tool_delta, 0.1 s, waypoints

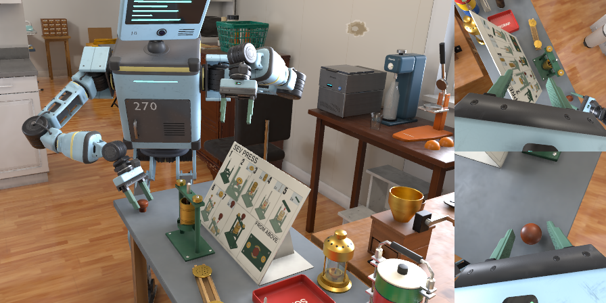R -286 728 1393, 50 83 -26, -46 0 -89, 67. L 35 378 1281, -8 85 -51, -99 1 16, 70. Base. Camera 765, 1 35 94, 100 -2 0

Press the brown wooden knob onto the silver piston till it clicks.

R493500508500499501500 L500500500500500501500 B500500500
